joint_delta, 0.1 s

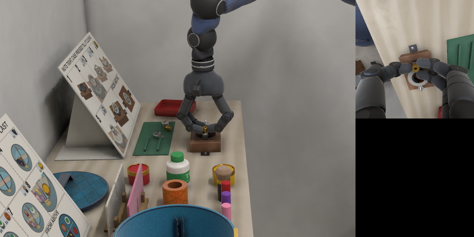R joints 115 46 -113 111 -80 15 162, 716 -287 854, -1 0 -100, 99 -16 -1, 8, tips 0 -17 158, 15 13 159, -15 15 159. Torso joints 505. Base. Camera 495 1182 1459, 19 -92 -36, -98 -18 -5

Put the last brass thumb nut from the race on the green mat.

R500500500499500501500492t500506498i500496499m500498499 B500500500
